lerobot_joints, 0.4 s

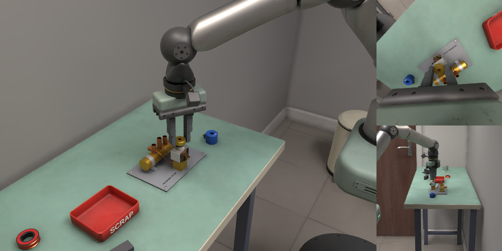R joints -55 40 -11 75 7 66 75, 449 460 92, 0 0 -100, 52 85 0, 27. Torso joints 450. Camera 38 1046 560, 47 -71 -52, -83 -55 0
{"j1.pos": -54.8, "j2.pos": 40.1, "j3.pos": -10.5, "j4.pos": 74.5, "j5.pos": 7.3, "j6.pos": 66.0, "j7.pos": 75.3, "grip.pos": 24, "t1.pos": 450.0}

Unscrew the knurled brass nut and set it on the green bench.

{"j1.pos": -48.8, "j2.pos": 39.6, "j3.pos": -0.8, "j4.pos": 74.4, "j5.pos": 0.6, "j6.pos": 65.9, "j7.pos": 28.6, "grip.pos": 0, "t1.pos": 448.9}
